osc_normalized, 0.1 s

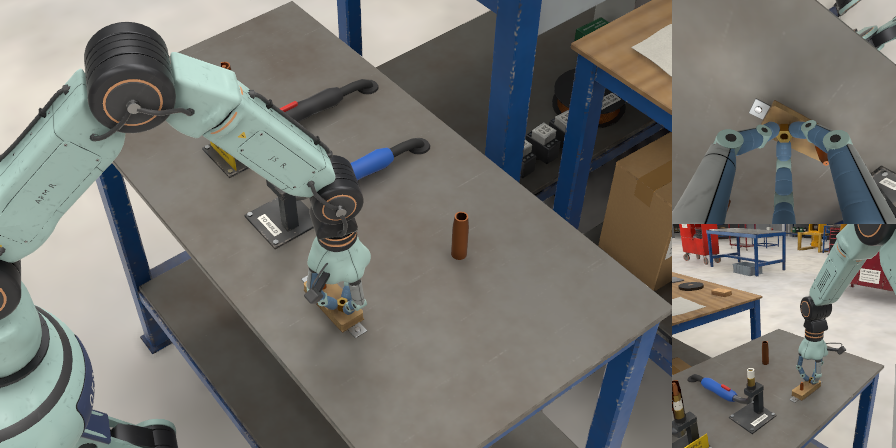R 468 15 839, 1 0 -100, -41 91 0, 13, tips 0 -15 147, 13 8 147, -12 7 147. Base. Camera 323 -964 2081, 10 67 -73, 98 -19 -5

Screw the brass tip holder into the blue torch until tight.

[0.000, 0.000, 0.000, 0.000, 0.000, 0.000, 1.00, 0.000, 0.027, -0.013, -0.033, -0.018, -0.022, 0.021, -0.012, -0.022, 0.000, 0.000, 0.000]
